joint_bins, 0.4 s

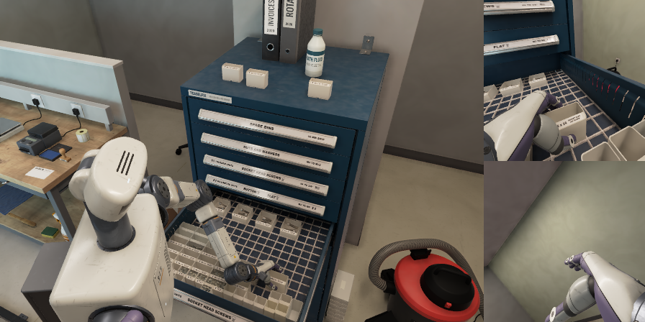R joints 50 98 41 106 103 -81 97, 244 -395 1001, 71 71 -6, 70 -67 25, 96, tips 15 -12 123, 21 106 124, 4 106 125, -13 107 122, -28 104 102. L joints 25 47 -84 93 -24 -69 159, 472 293 54, 51 -16 -84, -53 -83 -16, 37, tips 15 -19 125, 21 -71 125, 4 -70 125, -12 -68 122, -28 -90 109. Torso joints 871. Base. Camera 294 -518 1277, 5 80 -60, 100 -7 -2

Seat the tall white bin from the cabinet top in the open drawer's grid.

128 128 128 128 128 128 128 255 128 128 128 128 128 128 128 128 128 128 128 128 128 128 128 128 128 128 128 128 128 128 58 128 128 128 128 128 128 128 128 128 128 128 128 128 128 128 128 128 128 128
